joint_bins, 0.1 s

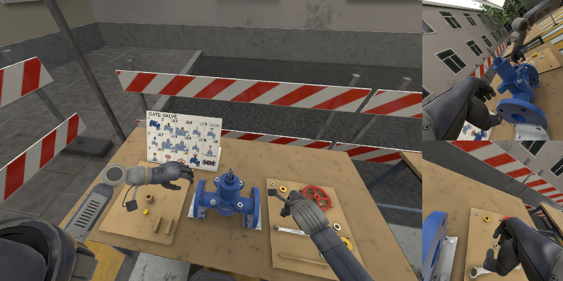R joints 88 33 -113 111 1 -72 65, 433 -235 839, 5 10 -99, 89 -46 0, 15, tips 18 26 107, 17 68 108, 7 43 74, -10 40 66, -22 39 59. L joints 97 38 -95 106 93 -64 -63, 411 167 943, 22 -40 -89, -44 78 -45, 40, tips 15 -19 124, 21 -74 125, 4 -74 125, -12 -75 122, -28 -77 109. Torso joints 626. Base. Camera 113 14 1490, 70 12 -70, 17 -99 0

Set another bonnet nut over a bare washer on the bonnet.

132 128 128 115 128 141 130 40 128 128 128 128 128 128 128 128 128 128 128 128 128 128 128 128 128 128 128 128 128 128 106 128 128 128 128 128 128 128 128 128 128 128 128 128 128 128 128 128 128 128
